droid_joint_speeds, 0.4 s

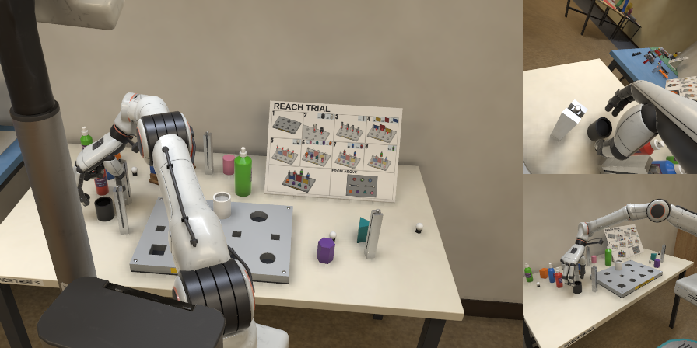R joints -39 62 50 17 81 -123, 541 556 840, 1 0 -100, -54 84 0, 71, tips 21 20 177, 34 113 178, 9 112 178, -14 57 94, -30 56 84. Torso joints 505. Base. Camera -478 -236 1736, 80 24 -56, 30 -95 2

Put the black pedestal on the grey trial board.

[0.00, 0.09, -0.02, 0.05, -0.07, -0.03, 0.58, 0.000, 0.008, 0.000, 0.000, -0.018, 0.000, 0.000, -0.016, 0.000, 0.000, 0.000, 0.000, 0.000, 0.000, 0.000, 0.000, 0.000, 0.000, 0.000]
